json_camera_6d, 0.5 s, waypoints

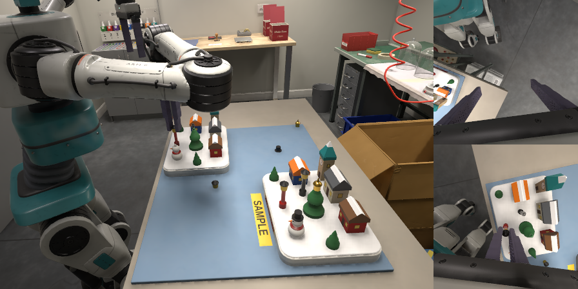R -130 -55 841, 7 86 51, 94 11 -32, 17. L -312 -358 1056, 7 86 51, -55 -39 74, 128. Base. Camera 473, -6 -86 -51
{"right": {"position": [-0.130, -0.055, 0.841], "rotation": [0.332, -0.500, 0.800, 0.941, 0.114, -0.319], "gripper": 0.017}, "left": {"position": [-0.312, -0.358, 1.056], "rotation": [-0.833, 0.328, -0.446, -0.550, -0.394, 0.737], "gripper": 0.128}, "base": [0.000, 0.000, 0.000]}

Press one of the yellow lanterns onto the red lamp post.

{"right": {"position": [-0.130, -0.055, 0.841], "rotation": [0.332, -0.499, 0.800, 0.941, 0.115, -0.319], "gripper": 0.032}, "left": {"position": [-0.311, -0.359, 1.057], "rotation": [-0.833, 0.327, -0.447, -0.550, -0.394, 0.736], "gripper": 0.128}, "base": [0.000, 0.000, 0.000]}
